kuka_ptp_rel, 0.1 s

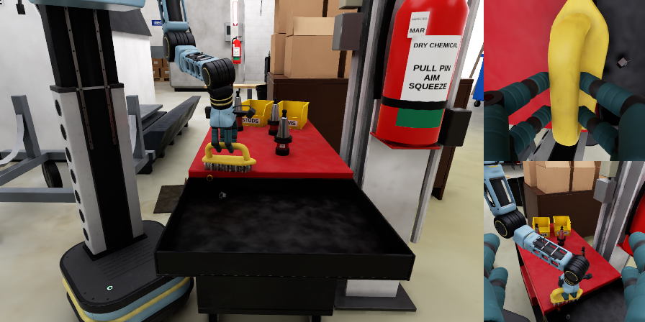R joints 38 31 -22 93 121 -90 24, 446 -71 1200, -28 94 -18, 95 30 7, 112, tips 19 -66 131, 19 66 131, -19 66 131, -19 -66 131. L joints 10 -2 -15 73 -11 -97 139, 397 200 756, -17 25 -95, 53 -79 -30, 19, tips 19 17 131, 19 -18 131, -19 -18 131, -19 18 131. Torso joints 806. Camera 1035 -347 1022, -68 65 -35, 69 72 0

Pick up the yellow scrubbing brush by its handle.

R: PTP_REL {A1 -0.02, A2 0.01, A3 0.00, A4 0.05, A5 0.00, A6 0.02, A7 0.02}
L: GRIP(3.9)
